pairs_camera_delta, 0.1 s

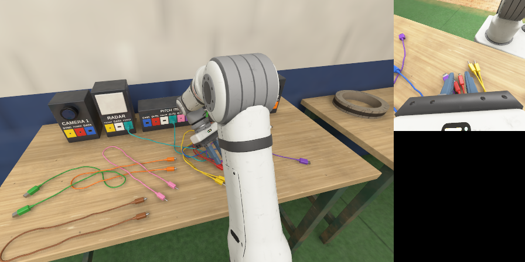R 85 97 660, 51 86 5, -69 44 -57, 25. Base. Head -12 38. Camera 530, 0 -79 -61

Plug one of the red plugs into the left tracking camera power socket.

position x=+6 y=+14 z=-2 rotation rx=-0.1 ry=-5.1 rz=-3.9 | base forward=+0 left=+0 turn_left=+0.0 | head pan=+0.1 tilt=+0.0
